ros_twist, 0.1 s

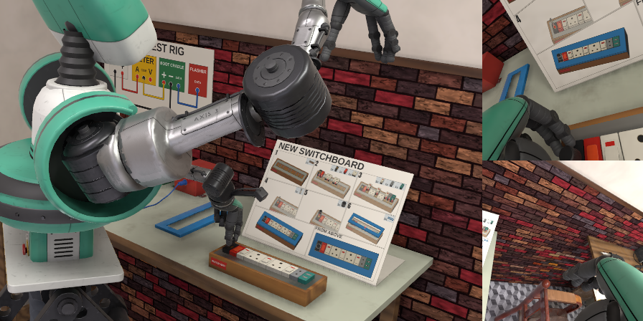R 475 -148 606, 0 0 -100, 100 0 0, 96, tips 15 -12 123, 21 106 124, 4 106 125, -13 107 122, -28 104 102. L 421 235 74, -1 1 -100, -60 -80 -1, 15, tips 15 -29 125, 24 -61 126, 6 -59 125, -10 -40 66, -21 -39 60. Base. Camera -129 -1068 744, 38 87 -31, 92 -38 6

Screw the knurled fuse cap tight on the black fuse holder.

right_twist: {linear: {x: 0.000, y: 0.000, z: 0.000}, angular: {x: 0.00, y: 0.00, z: 0.00}}
right_gripper: {position: 0.096}
right_thumb: {thumb_x: 0.000, thumb_y: 0.000, thumb_z: 0.000}
right_index: {index_x: 0.000, index_y: 0.000, index_z: 0.000}
right_middle: {middle_x: 0.000, middle_y: 0.000, middle_z: 0.000}
right_ring: {ring_x: 0.000, ring_y: 0.000, ring_z: 0.000}
right_little: {little_x: 0.000, little_y: 0.000, little_z: 0.000}
left_twist: {linear: {x: 0.003, y: 0.000, z: 0.002}, angular: {x: -0.04, y: 0.03, z: -1.93}}
left_gripper: {position: 0.000}
left_thumb: {thumb_x: -0.002, thumb_y: -0.023, thumb_z: -0.005}
left_index: {index_x: 0.000, index_y: 0.000, index_z: 0.000}
left_middle: {middle_x: 0.000, middle_y: 0.014, middle_z: -0.006}
left_ring: {ring_x: 0.000, ring_y: 0.000, ring_z: -0.010}
left_little: {little_x: 0.005, little_y: 0.000, little_z: -0.010}
cmd_vel: {linear: {x: 0.000, y: 0.000}, angular: {z: 0.00}}
